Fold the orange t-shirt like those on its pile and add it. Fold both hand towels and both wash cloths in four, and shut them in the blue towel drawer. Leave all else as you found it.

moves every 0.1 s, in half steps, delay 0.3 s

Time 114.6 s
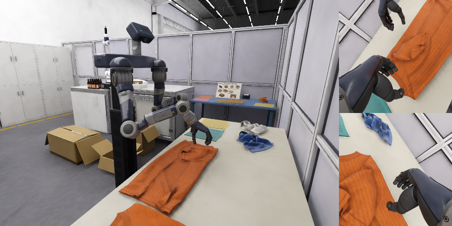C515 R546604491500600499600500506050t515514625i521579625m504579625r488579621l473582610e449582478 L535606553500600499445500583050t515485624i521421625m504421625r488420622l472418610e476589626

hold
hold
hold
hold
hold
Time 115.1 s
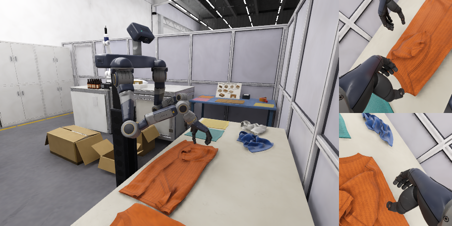C515 R546604491500600500600500506050t515514625i521579625m504579625r488579621l473582610e449582479 L535607552500600500445500583050t515485624i521421625m504421625r488420622l472418610e476589626

hold
hold
R523502529500490500500 L497500499500504500500
R550506556500480500500 L496504497500508500500
R558510563500476500500 L496508497500510500500
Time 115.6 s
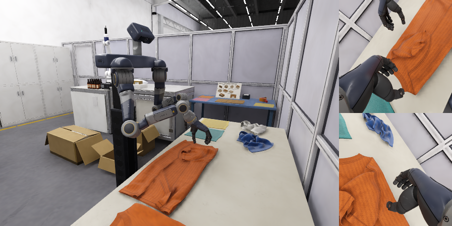C515 R546604491500600500600500506050t515514625i521579625m504579625r488579621l473582610e449582479 L535607553500600500445500583050t515485624i521421625m504421625r488420622l472418610e476589627

R554516560500476500500 L498510496500512500500
R549520558501476497500 L496512496500512500500
R545524554501476497500 L496516496499510498500
R542528553501478497500 L493522495499512498500
R541534551501480497500 L493530495499514498500
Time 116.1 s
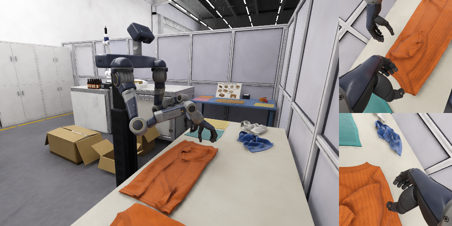C515 R559607505499600500597501524050t515514625i521579625m504579625r488579621l473582610e464576478 L535608552500600500452500588050t515485624i521421625m504421625r488420622l472418610e476590626

R539546547501480497500 L495544494498516501500
R535558543501482497500 L496558496497516499500
R521568528501488497500 L496568497497512499500
R505568511501494497500e505504515 L497568499499508498500
R498548501501496497500e499504507 L497548499
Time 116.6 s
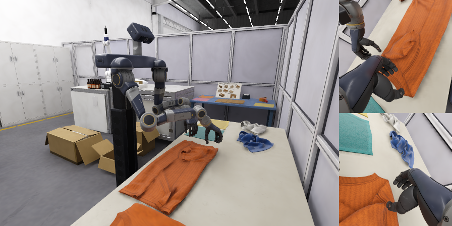C515 R571618519500600500590500543050t515514625i521579625m504579625r488579621l473582610e475572483 L534618550500600499464501593050t515485624i521421625m504421625r488420622l472418610e476588630

R497524499e499502503 L495522498
R497512499 L497510499
R497510499 L498510501
L498510501
Lt501500501
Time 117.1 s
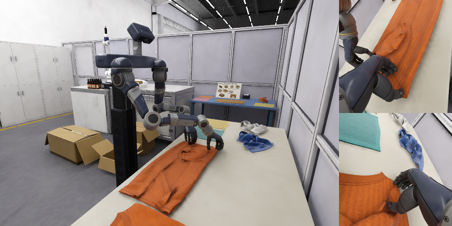C515 R573630521501600501588498548050t515514625i521579625m504579625r488579621l473582610e476572486 L534630550501600499469502595049t514485624i521421625m504421625r488420622l472418610e476587633

R497510499
hold
Rt501501499m500501500 Li501499501
Rt500506500i500495500m500495500r500495500l500497500 Lt501495500i500504500m500505500r500505500l500504500
R494508501t500505500 L500508500i500505500
Ri500495500m500495500r500495500l500497500 L502510499i500505500r500506500
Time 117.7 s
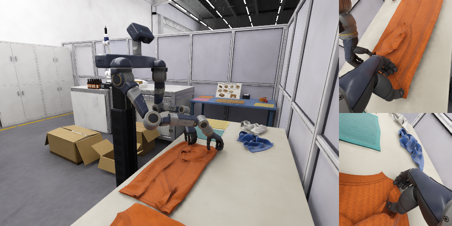C515 R573630522501600501588499548050t515514624i521579625m504579625r488579621l473582610e477572486 L534630549501600499469502595049t514485625i521421625m504421625r488420622l472418610e476588632

R494508501t501505500i500495500m500495500r500495500l500497500 L503510501t501495500i500505500m500505500r500506500l500504500
R494508501t501505500i500495500m500495500r500495500l500497500 L503508501i500505500r500506500
R492508502t501505500i500495500m500495500r500495500l500497500 L504508500t501495500i500505500m500505500r500506500l500504500
Rt501505500i500494500m500495500r500495500l500496500 Lt500495500i500505500m500505500r500506500l500504500
R493508504t501505500i500494500m500495500r500495500 L504510503t500495500i500505500m500505500r500506500l500504500
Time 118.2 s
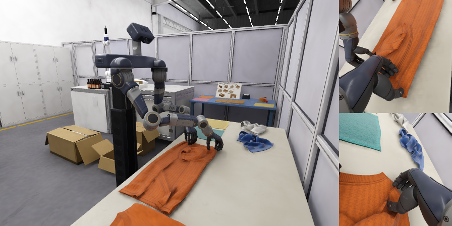C515 R572630522501600501588498548040t514517624i521571626m504572625r488571621l473577610e476572486 L534630549501600498469502595040t515483625i521427625m504428625r488429622l472424610e476588631

Rt502505500i500494500m500495500r500495500l500496500 L505510502t500494500i500505500m500505500r500506500l500505500
R493508504t502506500i500494500m500495500r500495500l500496500 Lt500494500i500505500m500505500r500506500l500505500
Rt502506500i500494500m500495500r500495500l500496500 L504510503t500494500i500505500m500505500r500506499l500505500
R494508501t502506500i500494500m500495500r500495500l500495500 L505510502t500493500i500505500m500505500r500506499l500506500
R492510502t502506500i500493500m500495500r500495500l500495500 L505510502t500493500i500506500m500505500r500506500l500506500
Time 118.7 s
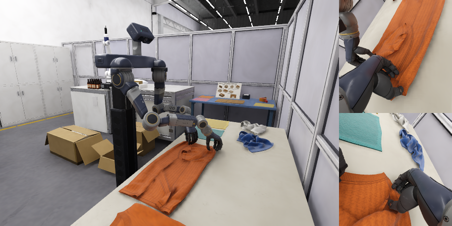C515 R571630522502600501588498548027t513521624i521563626m504564625r488564621l472571610e475573486 L535630548501600498469502595029t515478625i521433625m504434625r488438622l472431610e476589630

Rt501506500i500493499m500495500r500495500l500494500 L505510502t500493500i500506500m500505500l501506500
R493508504t501506500i500493499m500495500r500495500l500494500 L505510502t499493500i500506500m500505500r500505500l501506500
R493510504t502507500i500493499m500495500r500495500l500494500 Lt499492500i500506500m500506500r500505500l500506500
R493510504t502507500m500495500r500495500l500494500 L504510503t499492499i500507500m500506500r500505500l500506500
R493510504t502503500i500494499m500495500r500495500l500494500 L504510503t500491499i500507499m500506499r500505500l500506500
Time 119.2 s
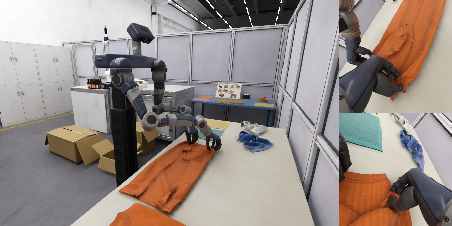C515 R571630522502600501588498548014t513527625i521554626m504556625r488556622l472563610e474573485 L537630548501600498469502595015t516471625i521440626m504441626r488446622l473440610e476589628

R493510504m500495500r500495500l500494500 L504510503t500491499i499508499m500506499l500506500
Rm500494500r500496500l500494500 Li499504499m500506499l500505499
Rt503515496i499495498m500497498l501494499 Lt500497499i499502499m500505500
R494510501t505529490i498488495m501494496 Lt500492498i500506498m500501499
Rt507541482i497482490m501492494 Lt502477492i499513495m500505497
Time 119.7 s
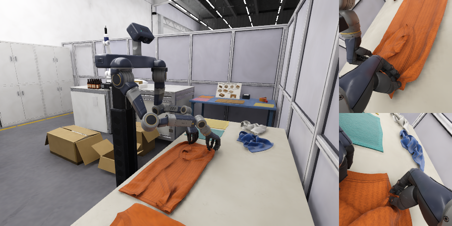C515 R570630523502600501588498548005t512529625i521547625m504550626r488548622l472554610e474574485 L537630547501600498469502595002t515465626i521447627m504449625r488453622l472450610e476589627

Rt507540481i497481490m501491495l500499500 Lt504463484i498519492m501508495
R497500504 L504502507t506457478i497523489m501510495
R499484507t507539481m502489494 L504486509m501509495e503498501
R504470512i497479489 L504472513e503498501
R505468515m500488494 L506468517t506461479e499500498
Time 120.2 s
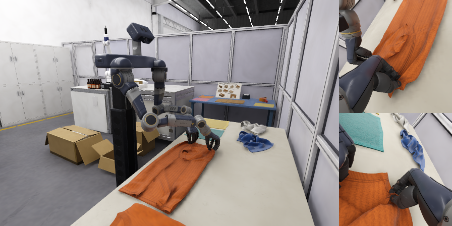C515 R570630523501600501588498548000t512535624i521548625m503550625r488548622l472549609e474574485 L537630548501600498469502595000t515462625i522448626m504454623r488453622l472451609e476590626

R506472521 L506472521i496526488
R512476528 L508476525500500500500
R517480534t508537481m502487493 L513482531m501505497
R521488539 L518488536
R519492533m502486493 L513494531
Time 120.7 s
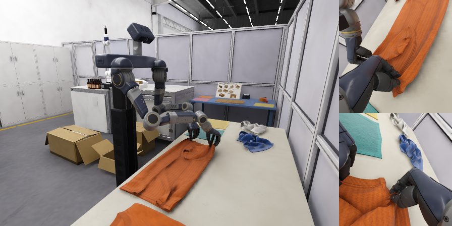C515 R572623528502600501588498548000t511536623i521547625m502551626r488548622l472549609e477572486 L540623553501600498469502595000t513458624i522446627m504455622r488453622l472451609e476589627

R507496519 L506496517
hold
hold
Rt511536482
hold
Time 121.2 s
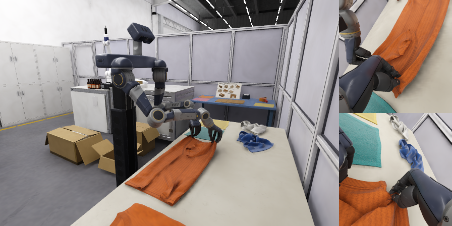C515 R576621535501600501588499548000t508538623i521545624m501551626r488548622l472549609e482569490 L543621559501600498469502595000t513458624i522446627m503455622r488453622l472451609e475589626

hold
Rt511536482
L496500500
hold
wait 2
R490472485502500499500 L490470485502500499500
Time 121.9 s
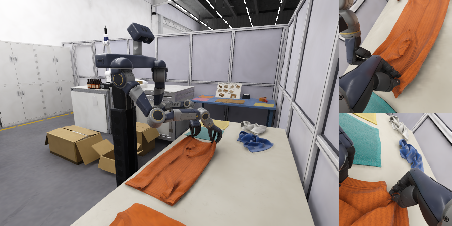C515 R576622534501600501588498548000t508538623i521545624m501551627r488548622l472549609e482569490 L543622559501600498469502595000t513458624i522446627m503455622r488453622l472451609e475589627

R482446469505500497500 L479442468504500498500
R476438461505500497500 L475432459505500497500
R474442461505500497500 L472434458507500496500
R476444461505500497500e479498468 L472438458507500496500
R476446461505500497500 L472440458505500497500
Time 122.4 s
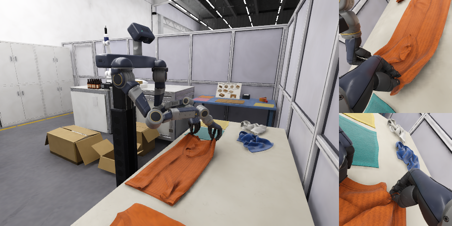C515 R573613529503600503588496548000t508538623i521545624m501551627r488548622l472549609e478570485 L540612553502600500468500595000t513458624i522446627m503455622r488453622l472451609e476591618

R476446461505500497500 L473442455505500497500
R473450460506500499500 L472444453505500497500e489488396
R472450458505500497500 L470446453507502496500
R471452456507500496500 L466448450510502497500
R471454454509500496500 L466450450509500496500
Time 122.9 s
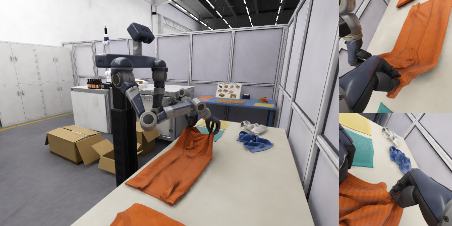C515 R567598519506599509588491547000t508538623i521545624m501552627r488548622l472549609e471571477 L533596541505600506468496595000t513458624i522446627m503455622r488453622l472451609e474591594

R470456453510500497500 L467452447509500496500
R467458452510500497500 L464454446509500496500
R469462455509500496500 L465458448509500496500
R480476474 L478474469
L491492491502500499500
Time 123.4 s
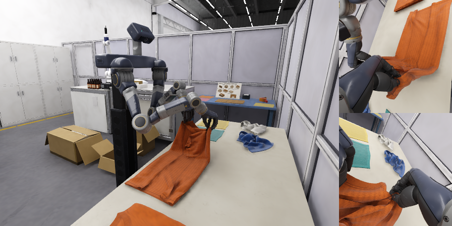C515 R559586506510598517587483546000t508538623i521545624m501552627r488548622l472549609e463573472 L524582527508599514468489594000t513458624i522446627m503455622r488453622l472451609e472584573

L499500503
R500500504
hold
hold
R497498504
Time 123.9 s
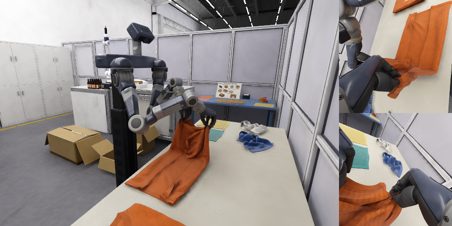C515 R557583502511597519587481545000t508538623i521545624m501552627r488548622l472549609e461573471 L522579523510598517468487594000t513458624i522446627m503455622r488453622l472451609e471582569

hold
hold
hold
hold
B500497500
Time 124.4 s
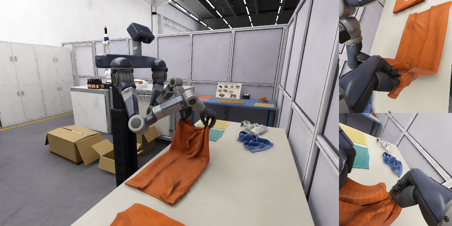C515 R556583502511597519587481545000t508538623i521545624m501552627r488548622l472549609e461573471 L522579523510598517468487594000t513458624i522446627m503455622r488453622l472451609e471582569

B499489500
B499478500
B498467500
B498458501
B497451501
B497445500
